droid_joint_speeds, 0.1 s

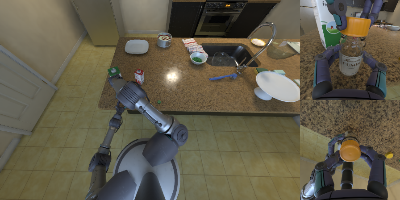R joints 126 -13 -13 73 23 -57 92, 421 -160 1010, 0 0 -100, -21 -98 0, 30, tips 0 -21 95, 8 21 96, -8 20 96. L joints 42 -1 115 66 15 0 -68, 422 -156 959, 56 -83 -4, -83 -56 0, 35, tips 0 25 95, 8 -21 97, -8 -21 96. Torso joints 383. Camera 28 -46 1605, 36 -34 -87, -69 -72 0

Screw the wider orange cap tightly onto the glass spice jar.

[0.02, -0.02, 0.01, 0.03, -0.01, 0.04, 1.44, 0.81, 0.000, 0.000, 0.000, 0.000, 0.000, 0.000, 0.000, 0.000, 0.000, 0.00, 0.00, 0.00, 0.02, 0.00, 0.02, 0.00, 0.75, 0.000, 0.000, 0.000, 0.000, 0.000, 0.000, 0.000, 0.000, 0.000, -0.004]
